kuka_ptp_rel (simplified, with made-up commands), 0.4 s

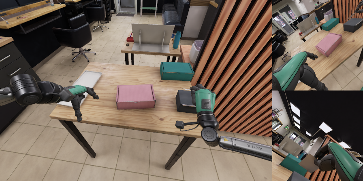R joints 35 69 -79 118 -61 -72 122, 496 -270 172, 88 -11 -46, 46 -6 89, 0, tips 15 43 123, 22 53 125, 5 52 125, -10 43 56, -22 42 51. L joints 45 81 -56 132 61 -49 41, 402 200 174, -5 -17 -99, -95 31 -1, 96, tips 15 12 123, 24 -105 124, 6 -107 125, -10 -40 66, -22 -39 60. Torso joints 338. Base. Head 0 43. Camera 100 -1 577, 70 0 -71, 0 -100 0

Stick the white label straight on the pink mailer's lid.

R: PTP_REL {A1 3.27, A2 -13.69, A3 -0.70, A4 -4.34, A5 1.83, A6 0.14, A7 -8.95}
R: SET_thumb({thumb_x -0.3, thumb_y -1.6, thumb_z 0.7})
R: SET_middle({middle_x -0.4, middle_y 1.0, middle_z 0.2})
L: PTP_REL {A1 -0.15, A2 -0.07, A3 -0.12, A4 0.00, A5 -0.31, A6 0.10, A7 0.14}
SET_torso({t1 1.4})
